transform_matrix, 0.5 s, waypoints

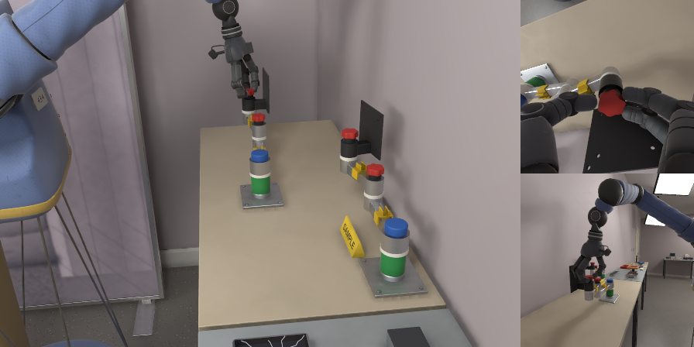R 697 213 206, 18 -12 -98, 42 91 -3, 34, tips 0 -25 157, 15 30 160, -15 32 160. Base. Camera 447 -1354 712, 16 88 -44, 98 -19 -3
matrix: -0.889 0.420 0.183 0.697 0.404 0.907 -0.116 0.213 -0.215 -0.029 -0.976 0.206; gripper: 0.034; thumb: 0.000 -0.025 0.157; index: 0.015 0.030 0.160; middle: -0.015 0.032 0.160
base: 0.000 0.000 0.000

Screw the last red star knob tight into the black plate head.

matrix: -0.879 -0.440 0.181 0.699 -0.436 0.897 0.064 0.213 -0.190 -0.023 -0.981 0.206; gripper: 0.027; thumb: 0.000 -0.020 0.155; index: 0.015 0.024 0.158; middle: -0.015 0.026 0.158
